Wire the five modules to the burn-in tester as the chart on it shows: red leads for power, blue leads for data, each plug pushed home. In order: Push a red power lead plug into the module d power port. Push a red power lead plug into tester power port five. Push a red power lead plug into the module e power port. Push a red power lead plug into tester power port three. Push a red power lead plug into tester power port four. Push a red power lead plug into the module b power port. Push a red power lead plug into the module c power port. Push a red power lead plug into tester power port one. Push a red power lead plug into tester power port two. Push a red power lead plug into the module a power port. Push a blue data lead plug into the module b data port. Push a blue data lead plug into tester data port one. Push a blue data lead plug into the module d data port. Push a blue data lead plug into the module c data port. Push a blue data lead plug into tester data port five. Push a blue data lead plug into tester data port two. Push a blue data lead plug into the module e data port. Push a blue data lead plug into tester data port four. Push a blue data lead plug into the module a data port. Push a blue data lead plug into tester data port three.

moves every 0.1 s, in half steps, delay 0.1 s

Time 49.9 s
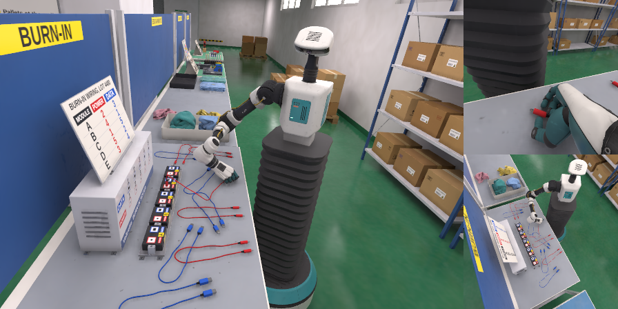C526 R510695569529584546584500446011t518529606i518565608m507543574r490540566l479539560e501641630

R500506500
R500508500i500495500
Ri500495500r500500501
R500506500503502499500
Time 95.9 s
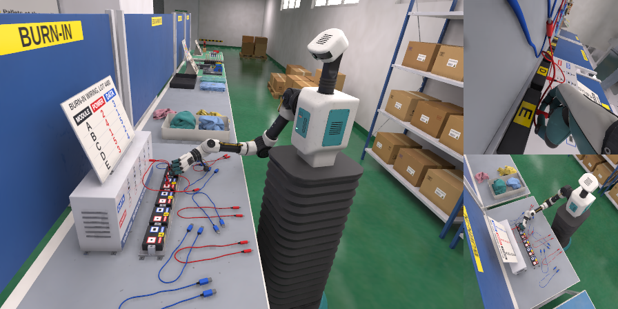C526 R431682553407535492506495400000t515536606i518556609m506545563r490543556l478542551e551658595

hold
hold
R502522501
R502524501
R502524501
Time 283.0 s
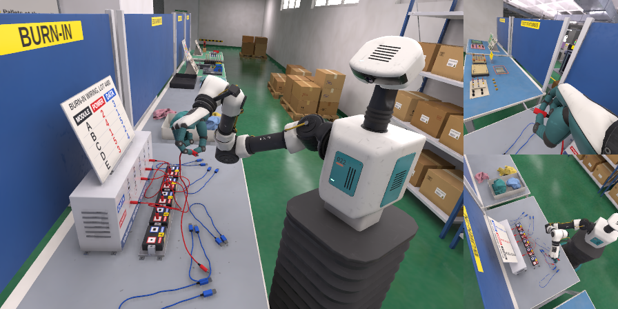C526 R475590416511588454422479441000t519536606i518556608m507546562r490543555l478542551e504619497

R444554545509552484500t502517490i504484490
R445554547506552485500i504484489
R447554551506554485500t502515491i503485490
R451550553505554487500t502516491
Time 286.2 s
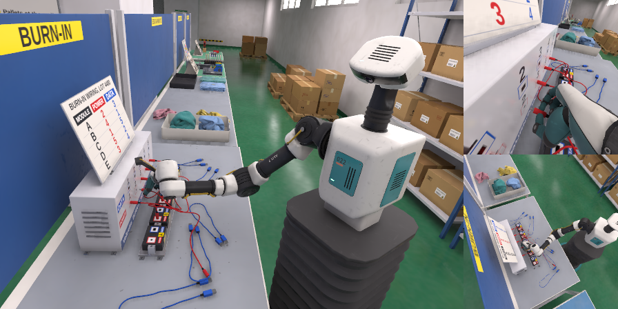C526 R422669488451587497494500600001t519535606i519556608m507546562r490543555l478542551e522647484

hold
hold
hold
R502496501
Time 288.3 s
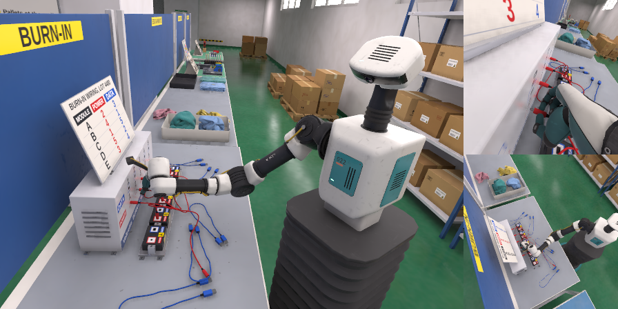C526 R419669488460592499497500600001t518535606i519556608m507546562r490543555l478542551e517644479

R494496499
R494494499
Rt503509496i501491495
Rt503511495i501489494
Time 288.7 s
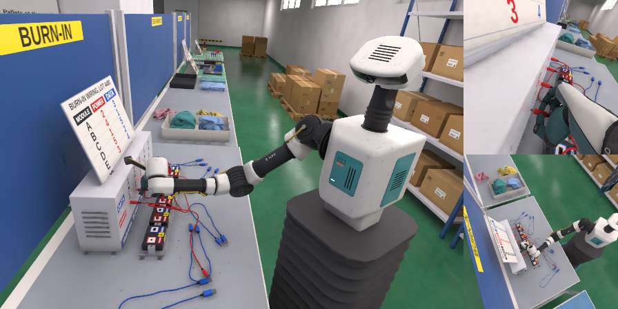C526 R418669488460592499497500600001t517535606i519556608m507546562r490543555l478542551e515643477

R498496499t504513493i502488492
Rt504515492i503487492
Rt503516491i503485490
Rt504518490i504484489
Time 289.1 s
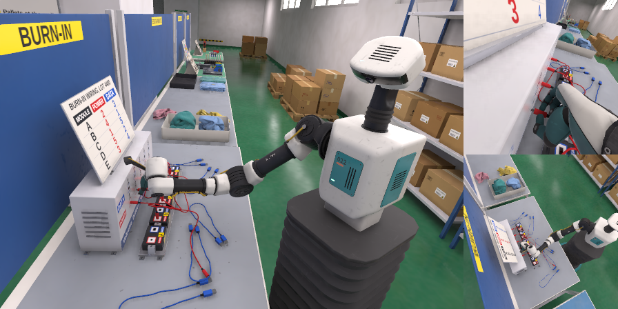C526 R418669488460592499497500600000t518535606i519556608m507546562r490543555l478542551e515643477

hold
R497496501
R496496500
R492496498
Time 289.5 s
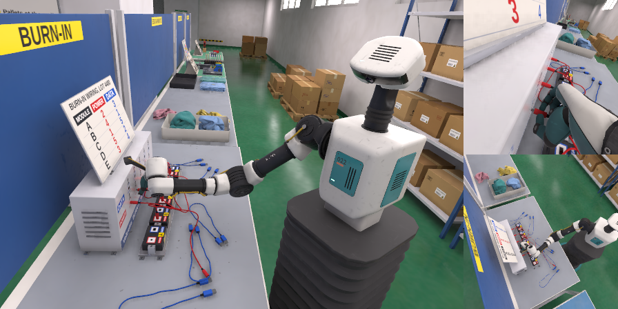C526 R417669488460592499497500600000t518535606i519556608m507546562r490543555l478542551e515643477

R489496499
hold
hold
R494494499
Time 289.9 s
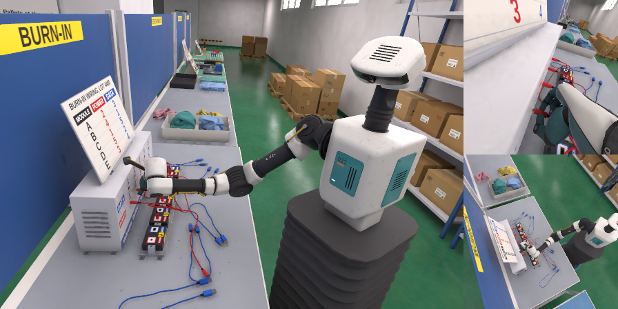C526 R417670488460592499497500600000t517536606i519556608m507546562r490543555l478542551e515642476

hold
hold
R489494499
R486494497
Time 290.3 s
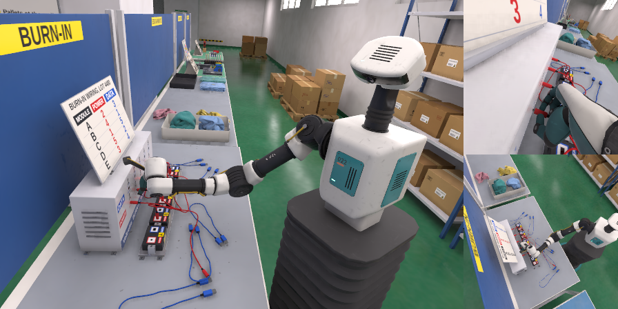C526 R417670488460592499497500600000t517536606i519556608m507546562r490543555l478542551e514642476

hold
hold
R492494498
hold
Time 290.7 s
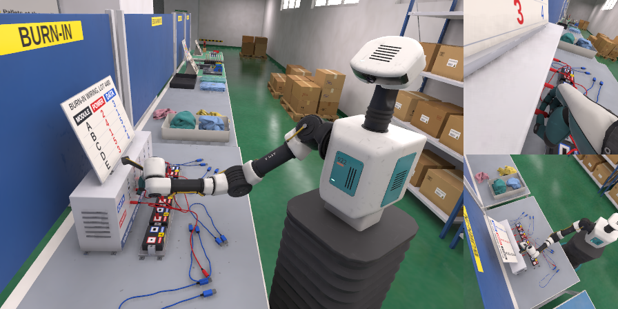C526 R416669487460592499497500600000t517536606i519556608m507546562r490543555l478542551e514641475

hold
R501496498
R508496498
R510496499
Rt503516491i503486491
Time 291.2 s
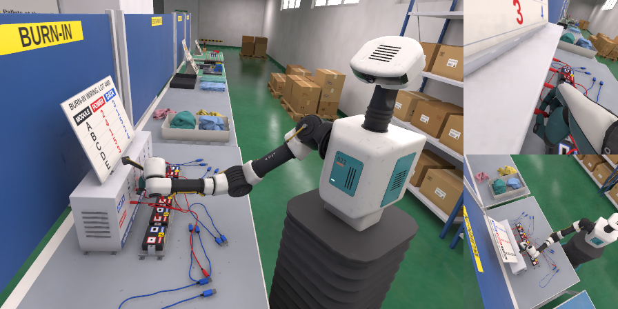C526 R416669487460592499497500600000t519536606i519556608m507546562r490543555l478542551e514642476

Rt502511494i502490494
Rt502509496i502492496
Rt502511494i502490494
Rt502513493i502488493
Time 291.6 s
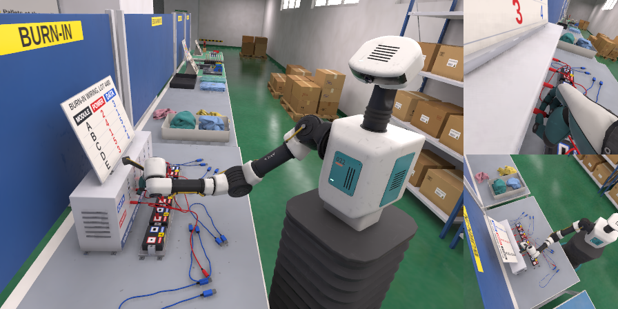C526 R416669487460592499497500600000t519536606i519556608m507546562r490543555l478542551e515642476

R503496499t501507497i501494497
R501496498t499500500i499500500
Rt499498500i498501499
Rt500495501i499504499
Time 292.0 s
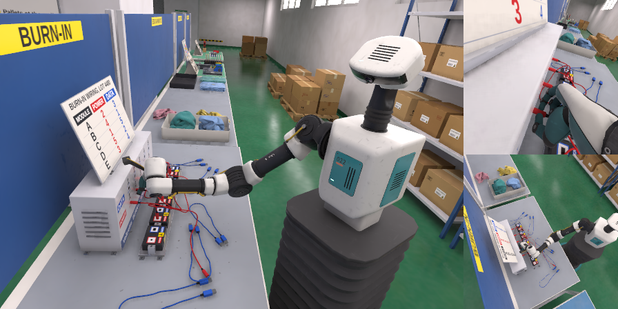C526 R416669487460592499497500600001t519535607i520557609m507546562r490543555l478542551e515642476

R504494500t500491501i499510499m500499503r500499502l500499501
R511488501t499492501i498510499m500498507r501497504l501497503
R518476501t499497499i499506500m500498507r500499504l500499504
R524464502t499500499i500501500m500499507r500499507l500499503
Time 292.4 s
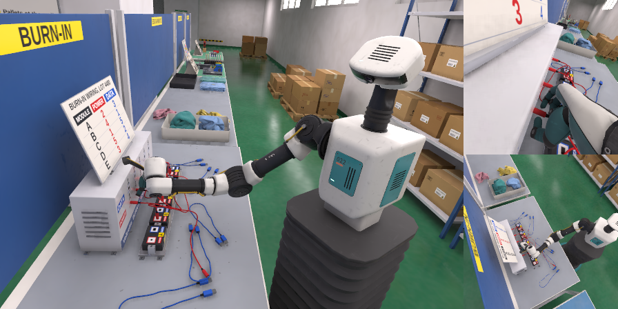C526 R417669487460592499497500600014t519526607i517567607m507544567r490541558l478540553e515643477

R531450501t499501499i500499500m500500505r500499505l500501504
R538440500r500499505l501499504
R546428495500498500500m500500502r500500502l501499504
R553424490500494500500r500500502
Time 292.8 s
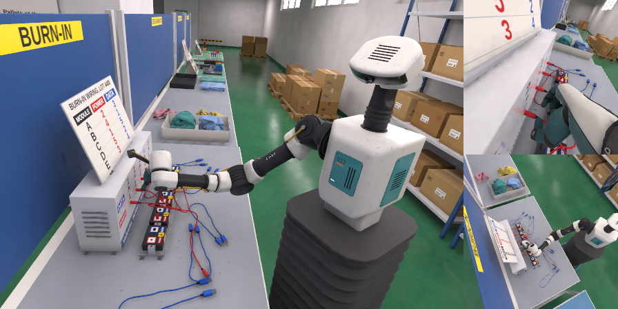C526 R423659488460592499497500600013t517527606i517567608m507543573r490540565l478539558e517643483

R561434472500484500500t500501500i500499500
R566460450499472502500t500504499i501496499m500500498r500500499l500501499
R570482431499460502500t500502500i500498500m499500500r500500499l500501500
R570496426498454499500t500504499i500496499m500500498r500500498l500500499
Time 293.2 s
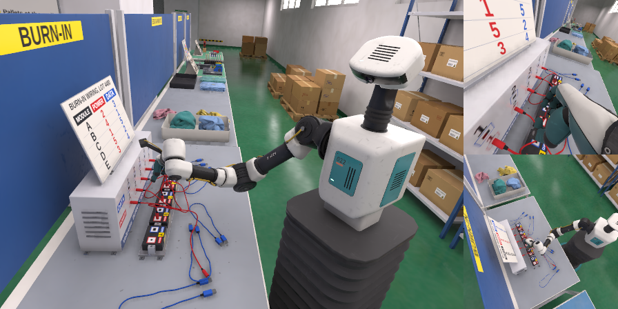C526 R435649481459591493484500599010t517529606i518565607m507543573r490540565l479539559e523646489

R569504428499452497500t500499501i500501501m500500502r500500501l500500501
R565508431498452495500
R563512434498450492500
R561516435499448490500t500499500
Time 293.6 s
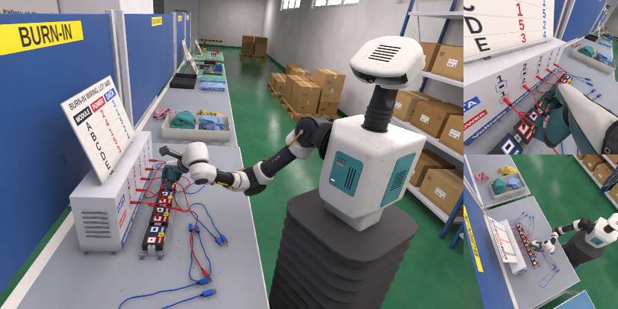C526 R448650467465592481454501589010t517529607i518565608m506543574r490540566l478539559e533651491

R557520438499446490500
R554522438499446490500
R554524438499444490500
R551526439499444490500
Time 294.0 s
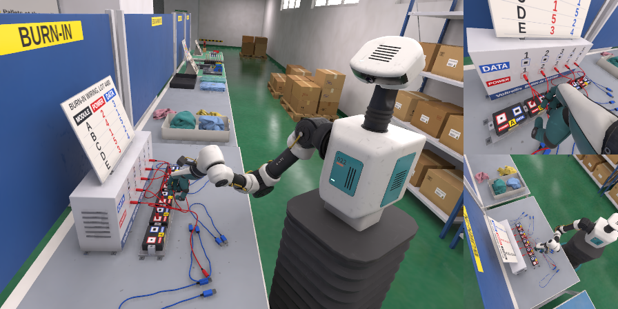C526 R460654455481594470425505566010t517529606i518565608m506543575r490540566l478539560e540654494

R549530440499442490500
R545532443498442492500
R542534443497442494500
R541536442496440495500
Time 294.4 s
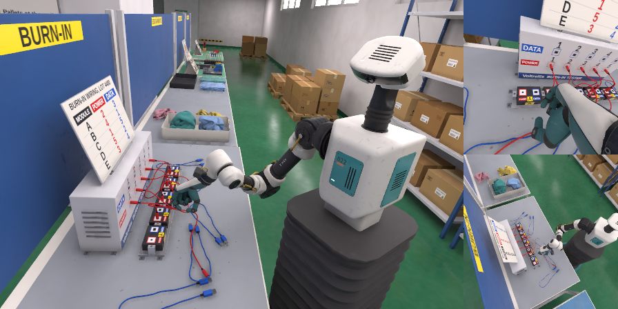C526 R470661444499594466406511533010t517529606i518565608m506543575r490540566l478539560e547656497

R538538443494440494500
R537540445493440496500
R534544446489440499500
R532546445486442501500
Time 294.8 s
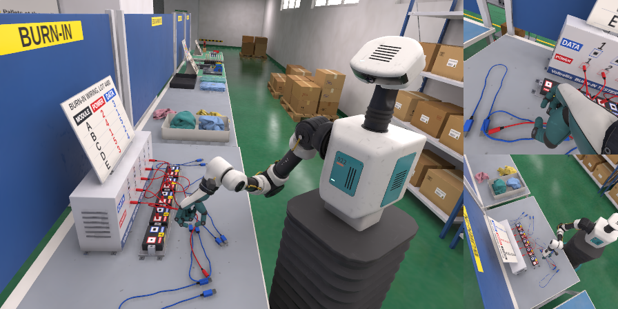C526 R478669433516592466401514492010t517529606i518565608m506543575r490540566l478539560e551656500

R527548446484444505500
R522548448481446506500
R515548456480452507500
R508542464480462507500
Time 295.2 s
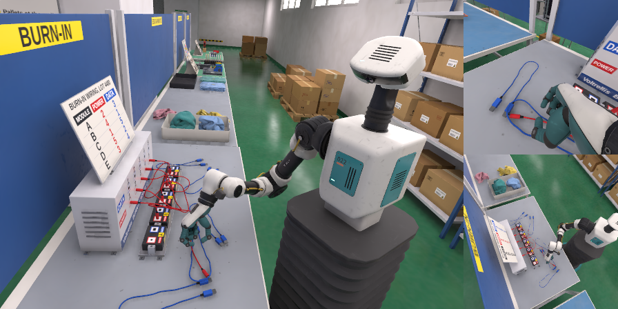C526 R484678423527589464411509455010t517529606i518565608m506543575r490540566l478539560e553657499

R504536475483474507500
R501526485488486505500
R501518494
R500506496499498502500
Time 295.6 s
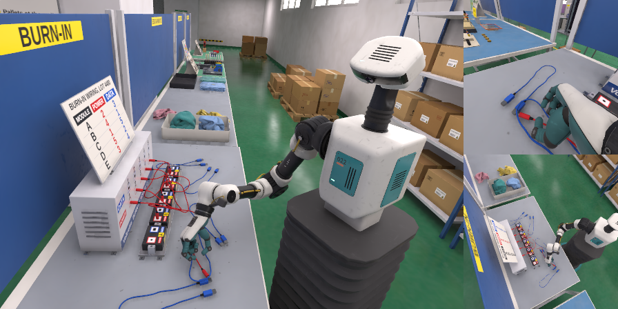C526 R484684419530587460420500441010t517529606i518565608m506543575r490540566l478539560e554657499

hold
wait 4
R501498498
R499500497
hold
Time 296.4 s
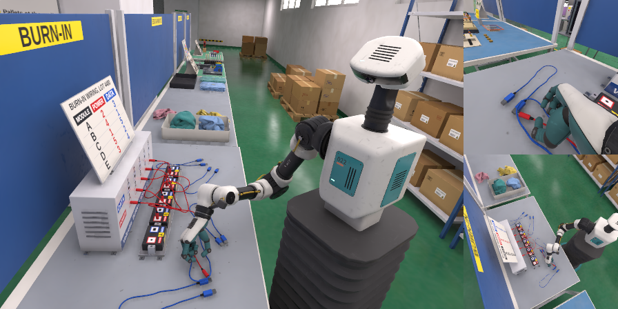C526 R484686419530587460420500440010t517529606i518565608m506543575r490540566l478539560e554657498

hold
hold
R507500492
R510504485
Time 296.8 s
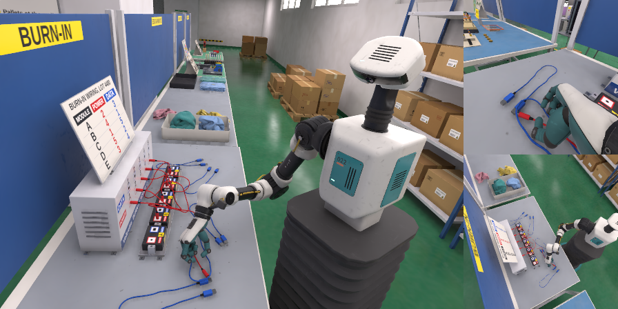C526 R484686418530587460420500440010t517529606i518565608m506543575r490540566l478539560e554658498

R517512477
R520518472
R521522470500498500500
R516524475
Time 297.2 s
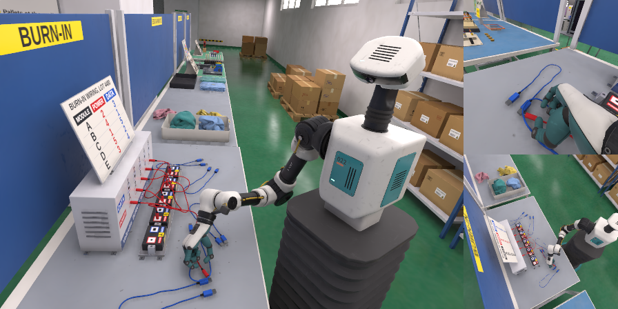C526 R488689413530586460420499440010t517529606i518565608m506543575r490540566l478539560e559662490

R512524482
R508522489
R504516493
R502510496
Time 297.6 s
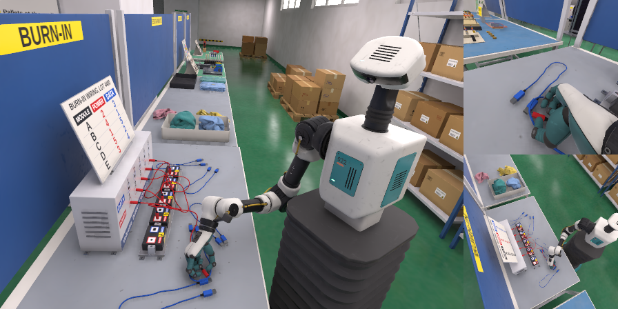C526 R489694411530587460421500439010t517529606i518565608m506543575r490540566l478539560e562663485

R501508498
R501508498t500505500i500495500
R501508498
R503508499i501495500
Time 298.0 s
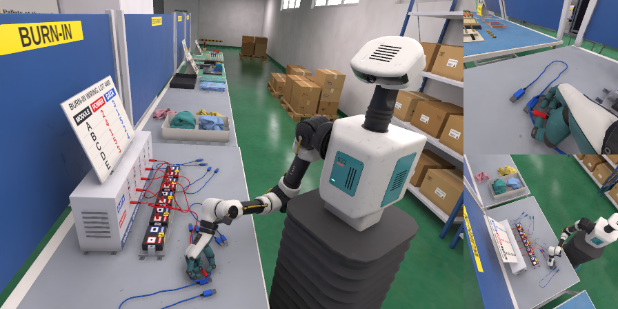C526 R489695411530587460421499439006t518532606i518562608m506543575r490540566l478539560e563663485

Ri501495500
Ri500495500
R501508498t499502500i500495500
Rt499501499i500497498m500500499
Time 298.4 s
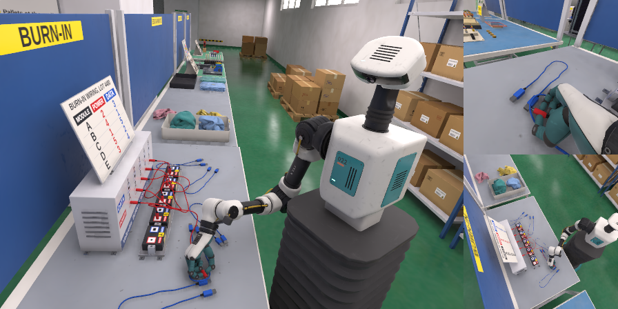C526 R489695411529587460421499439002t518533606i518557608m506543575r490541566l478539560e563663485

Rt500509495i502490494m500500497r500500498l501500498
Rt501516491i503485490r500500497
Rt501517491i503484490m500500497l501500497
Rt501517491m500500497r500500497
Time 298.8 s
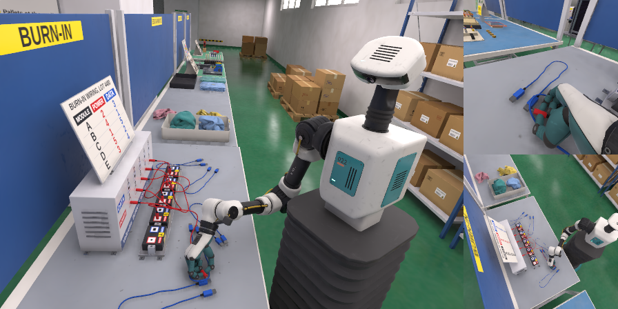C526 R489695411529587460421498439000t518534605i519556607m506543572r490541564l479540558e563664485

Rm500500497r500500497l500500498
R504502500i503483489m500500497r500500497l500500498
R503496499t502517491m500500497r500500497l500500498
R503482499
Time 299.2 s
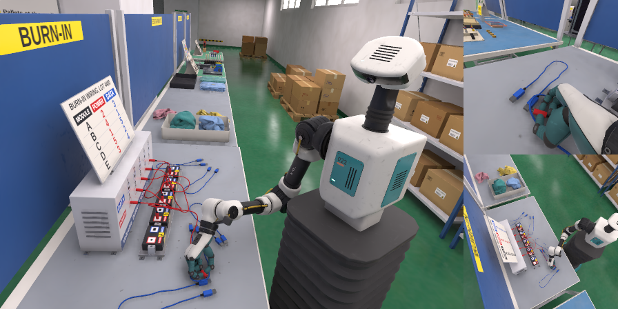C526 R489695411529587460421499439000t518535606i519556608m506543568r490540561l479540555e563664485

R503464499t502518490m500500497r500501497l500501498
R499448497t501514493i503486492m500500497l500501498
R495440497502498505500t501509496i502490495m500500497r500501497l500501498
R479440497505494516500t501508496i502491495m500501498l500501498
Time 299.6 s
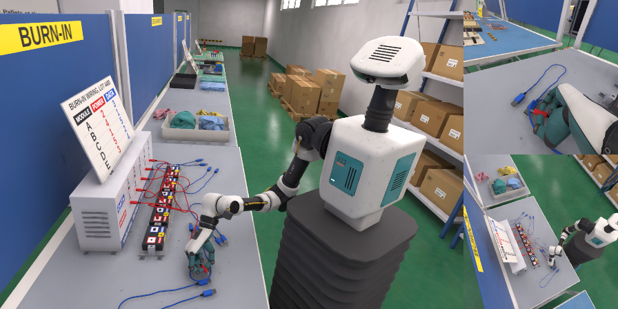C526 R489687411529587460421499439000t517535606i519555608m507543564r490541558l478541552e560663486

R460446499508488532500r500501498
R444456499513484543500t501509496m500502499l500501499
R436464501515480552500
R435468506519480553500
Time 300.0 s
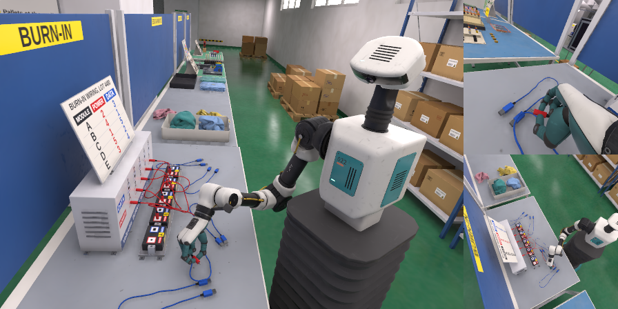C526 R478679411509595469430484431001t517534606i520555609m507545562r490542556l478542551e555662484

R435470510520480554500t501511495i501489494r499501500
R438472514520478554500t502513493i502488492
R441478520522478555500t501511495i501489494
R444480524524478556500t502513493i502488492
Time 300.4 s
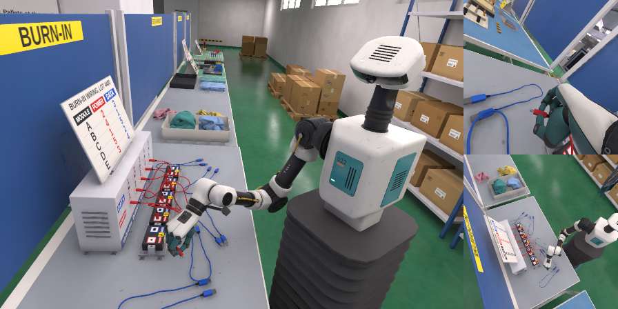C526 R466674414481596479447472420001t517535606i519555608m507546562r490543556l478542551e551662482

R445484529527478556500t502514492i503487491
R448486533529476555500t503516491i503485490
R450490537529476555500t503518490i503484489
R456494540529476555500t503517491
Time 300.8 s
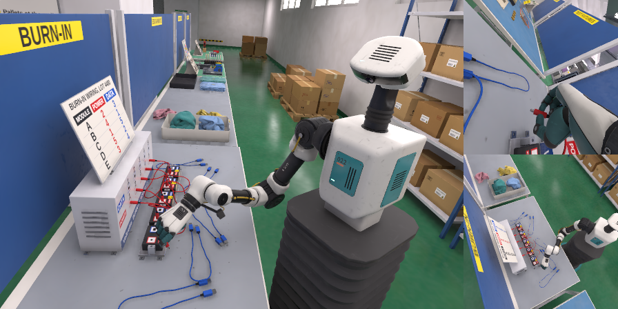C526 R452671422445583491474473407001t517535606i519555608m507546562r489543556l478542551e548659488

R457500545529478555500t502514492i503487491
R461504547530478553500t502510495i502490494r500501499
R464508549531478551500t502509496i502491495
R469512545528482545500t501509496
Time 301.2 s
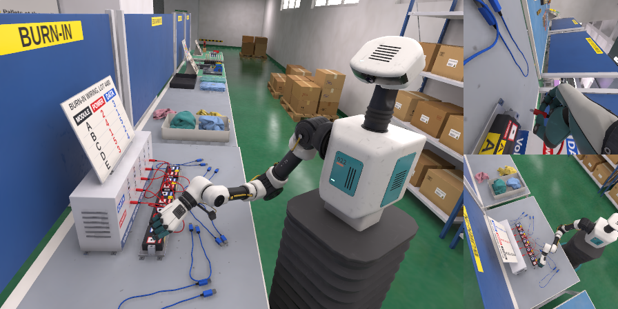C526 R443671431420560495497488401001t518535606i519555608m507546562r490543555l478542551e548656497

R474518538523486538500
R481520526515490527500
R486518513508494514500
R492514502
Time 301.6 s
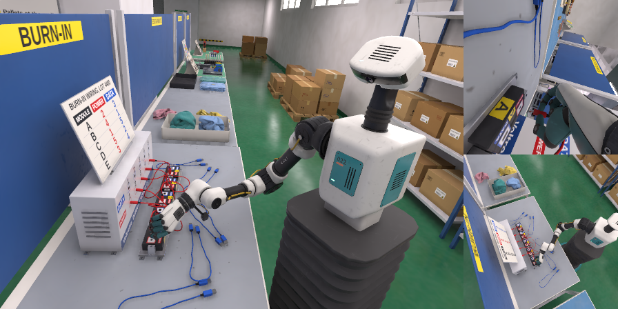C526 R438674437410544495506500400001t517534607i520555609m507546562r490543555l478542551e548654502

hold
hold
hold
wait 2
R502500496494500503500
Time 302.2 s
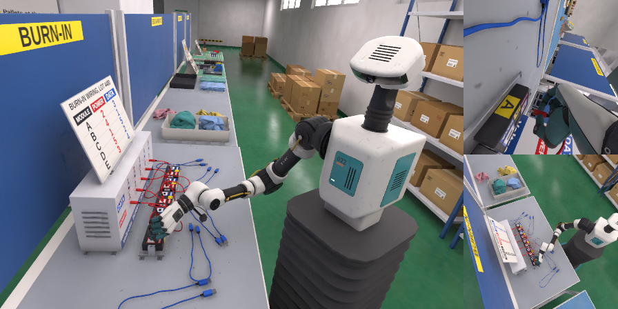C526 R438675437410544495506500400001t517534607i520555609m507546562r490543555l478542551e548654501

R502504496485500506500
R501508498483500507500
R500506500483500507500
R501502498488500505500
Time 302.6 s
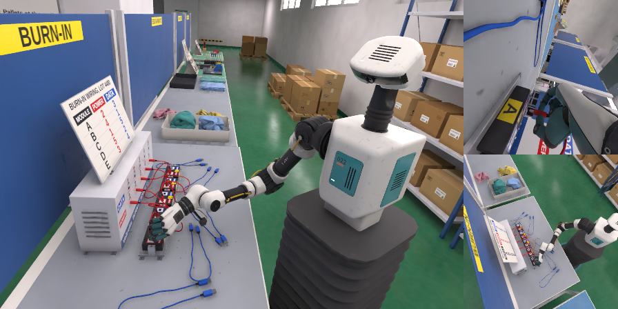C526 R437677437409540490506489401001t517534607i520555609m507546562r490543555l478542551e549654502

hold
Rt502509495
hold
hold
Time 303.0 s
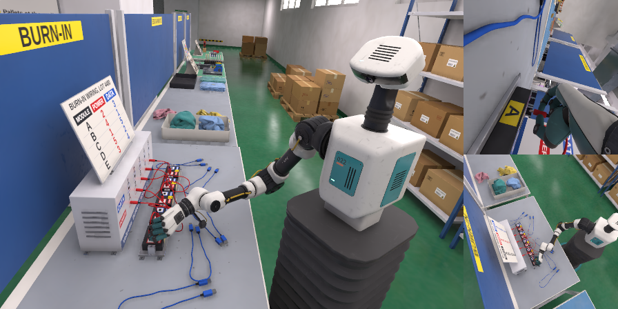C526 R437677437408539490506487401001t518534607i520555609m507546562r490543555l478542551e550654502

R502500501503500499500
R502504501505500496500
R502506501
R501506498
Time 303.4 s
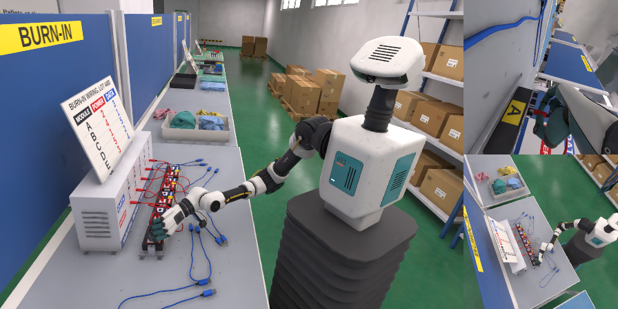C526 R438678437409540490506489401001t518534607i520555609m507546562r490543555l478542551e550654502

R501506498
R502506496
hold
Rt503510495
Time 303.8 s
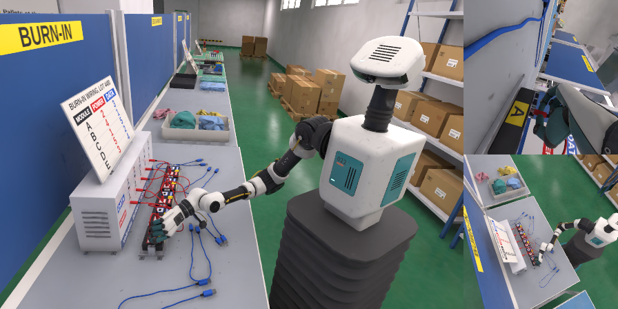C526 R438679437409540490506489401001t517534606i520555609m507546562r490543555l478542551e550655502

Rt504512494i501489494
Rt504514492i501488492
Rt503516491i502487491
Rt503518490i503485491
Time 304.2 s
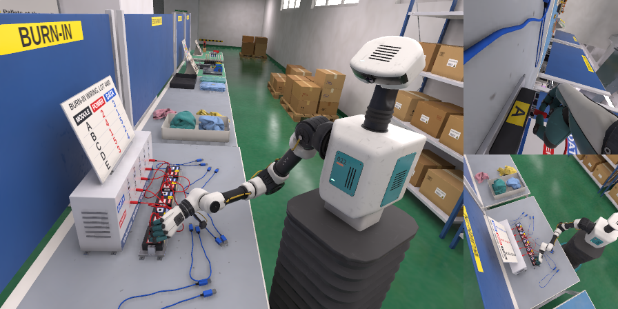C526 R438680437409540490506489401001t518534606i519555608m507546562r490543555l478542551e550655502

Rt504519489i504484489
R501502498
R503504499
R504506497i504484489
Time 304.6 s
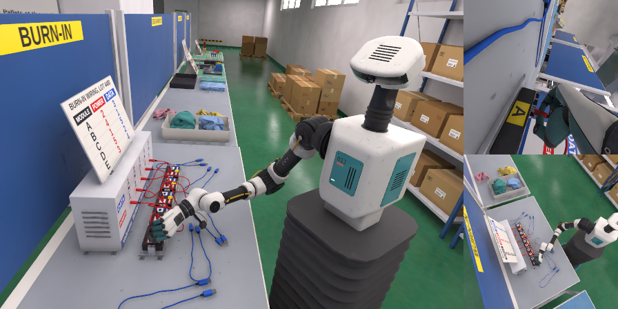C526 R438680437409540490506489401000t518535606i519555608m507546562r490543555l478542551e550654502

R504510497
R504510497
hold
hold
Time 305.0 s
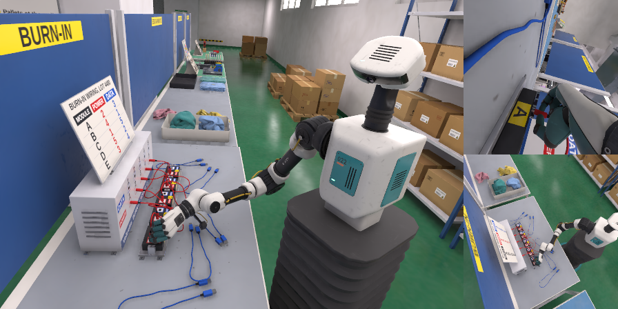C526 R438680437409540490506489401000t517535606i519555608m507546562r490543555l478542551e550655502

R505512498
R505514498
R505514498
R504512497501500498500
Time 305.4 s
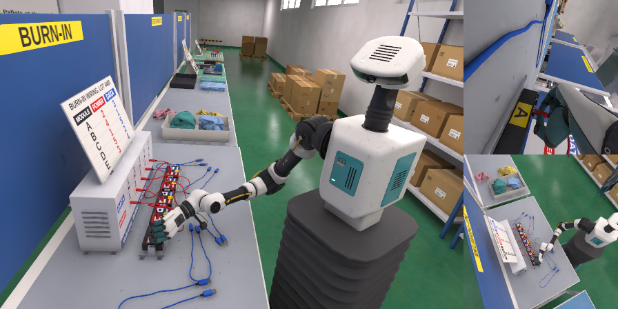C526 R438681437409539490506489401000t517535606i519555608m507546562r490543555l478542551e550655501

R504512497
hold
hold
R501516498
R501520498
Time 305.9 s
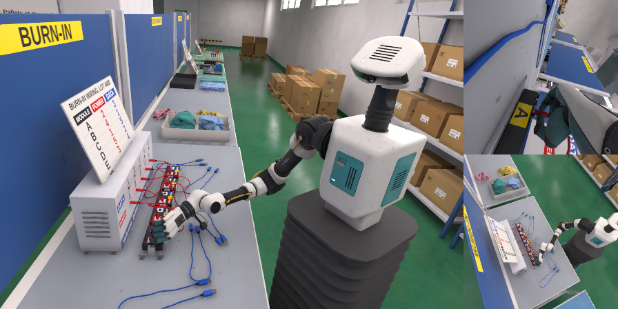C526 R438681437409539490506489401000t516535606i519555608m507546562r490543555l478542551e550655501

hold
hold
hold
hold
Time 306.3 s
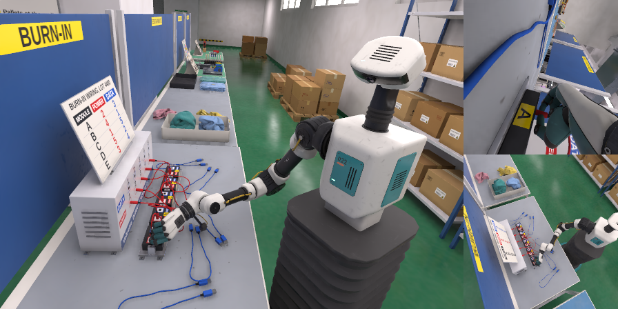C526 R438682437409539490506489401000t516535606i519555608m507546562r490543555l478542551e550655501

R501506498
R501500498
R501494498
R503492499
R503492499
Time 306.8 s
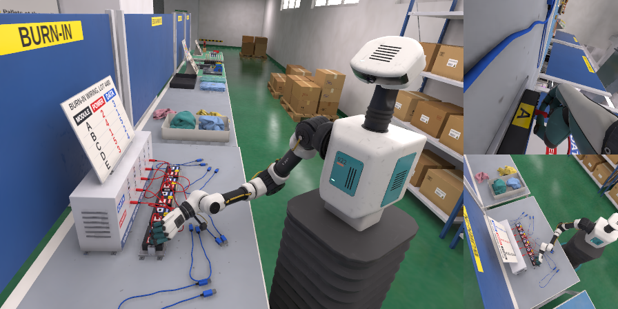C526 R438681437409540490506490401000t517535606i519555608m507546562r490543555l478542551e550655501

hold
hold
Rt502510495i502491496
R503498499t499500500i500499500
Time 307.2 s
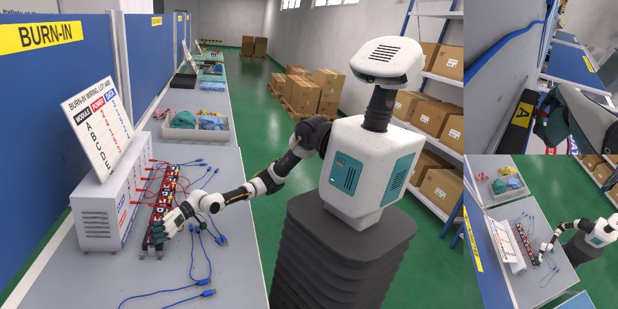C526 R438681437409540490506489401000t518535607i519555608m507546562r490543555l478542551e550655502

Rt500498500i500502500
Rt500496500i499504499
R507494499t499491499i498512498m500499503r500499502l500499501
R516490500t499492500i498512499m500498507r500498506l501497503
